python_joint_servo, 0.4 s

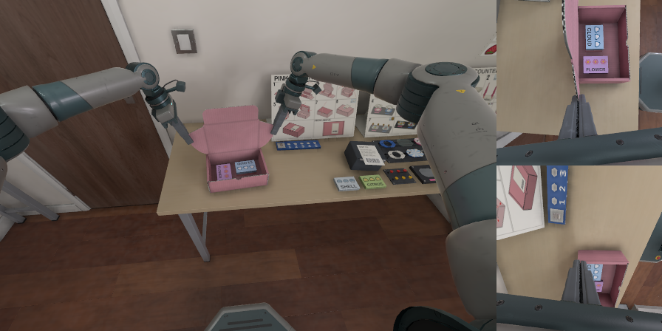R joints 92 27 -102 64 -68 73 -55, 754 -166 160, -3 29 -96, -100 5 4, 2. L joints 88 33 -93 76 101 -73 -37, 727 166 160, 2 -29 -96, -98 -21 4, 2. Torso joints 735. Base. Head -5 48. Camera 137 -7 658, 66 -6 -75, -9 -100 0
right.servo_j([1.612, 0.477, -1.781, 1.114, -1.192, 1.271, -0.954])
right.gripper.move(0.002)
left.servo_j([1.538, 0.578, -1.622, 1.324, 1.769, -1.277, -0.644])
left.gripper.move(0.002)
torso.move(0.735)
base.move(0.000, 0.000, 0.000)
head.move(-0.089, 0.839)

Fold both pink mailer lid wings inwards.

right.servo_j([1.760, 0.551, -1.984, 1.509, -1.362, 1.006, 0.020])
right.gripper.move(0.000)
left.servo_j([1.600, 0.621, -1.710, 1.642, 1.525, -1.177, 0.334])
left.gripper.move(0.000)
torso.move(0.733)
